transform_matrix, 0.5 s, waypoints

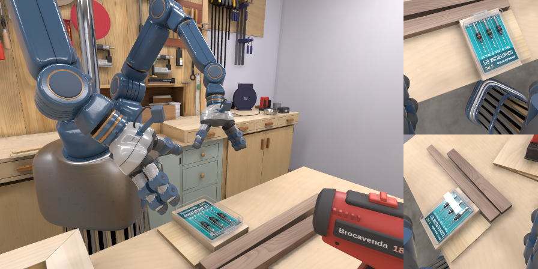R 348 -371 225, 70 29 -66, 9 -94 -32, 115, tips 0 -72 116, 15 70 117, -15 70 117. L 428 -93 201, 13 -47 -87, -88 -47 12, 115, tips 0 72 116, 15 -71 117, -15 -70 117. Camera 456 -774 403, -11 96 -25, 99 12 2
right matrix: 0.713 0.090 0.695 0.348 -0.162 -0.944 0.288 -0.371 0.682 -0.318 -0.658 0.225; gripper: 0.115; thumb: 0.000 -0.072 0.116; index: 0.015 0.070 0.117; middle: -0.015 0.070 0.117
left matrix: 0.464 -0.876 0.134 0.428 -0.750 -0.469 -0.466 -0.093 0.471 0.116 -0.875 0.201; gripper: 0.115; thumb: 0.000 0.072 0.116; index: 0.015 -0.071 0.117; middle: -0.015 -0.070 0.117

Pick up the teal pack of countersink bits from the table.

right matrix: 0.882 -0.310 0.356 0.376 -0.398 -0.893 0.211 -0.299 0.252 -0.328 -0.911 0.164
left matrix: 0.128 -0.987 0.093 0.457 -0.555 -0.149 -0.818 0.023 0.822 0.053 -0.567 0.269
